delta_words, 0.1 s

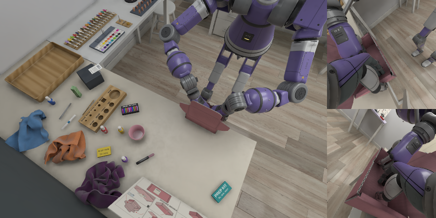R 188 901 454, -8 98 -17, 79 -4 -61, 25, tips 15 27 125, 24 67 126, 7 68 125, -10 40 66. L 298 885 419, 33 92 -20, 79 -39 -47, 26, tips 16 -28 124, 23 -67 125, 6 -69 124, -10 -41 61. Base. Camera 1700, -2 88 48, 100 2 0

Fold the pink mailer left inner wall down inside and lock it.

R left 3 down 17 away 5 tipaway 1 open 10t504490501i501500500m500500500r500500500 L right 1 down 5 near 3 tipright 1 close 15t501480494i499508498m500508498r500500499 B500500500
